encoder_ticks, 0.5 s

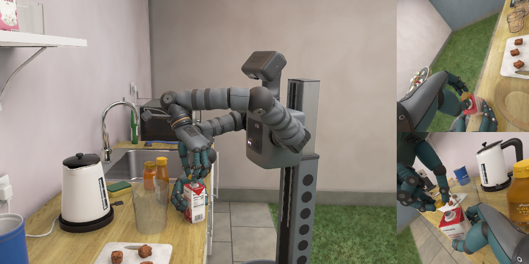R joints 80 -2 -93 88 -160 45 -39, 451 276 51, 1 87 -49, 100 -1 0, 48, tips 16 12 125, 21 74 125, 4 76 125, -12 75 122, -28 71 109. L joints 131 27 -132 70 108 -116 140, 458 289 147, -1 0 -100, 45 -89 0, 15, tips 15 -33 124, 25 -63 126, 6 -63 125, -10 -43 55, -22 -42 51. Torso joints 539. Camera 700 1120 474, -29 -93 -23, -95 30 0
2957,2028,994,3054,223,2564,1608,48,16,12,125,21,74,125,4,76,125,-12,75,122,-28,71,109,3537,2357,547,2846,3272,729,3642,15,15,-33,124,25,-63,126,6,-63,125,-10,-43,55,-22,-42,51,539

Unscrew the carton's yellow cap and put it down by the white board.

2957,2029,993,3056,224,2565,1608,72,15,0,125,21,91,125,4,92,125,-12,92,122,-27,92,109,3516,2451,521,2736,3080,874,3270,0,17,-52,117,22,-52,122,6,-54,122,-10,-43,56,-21,-41,51,539
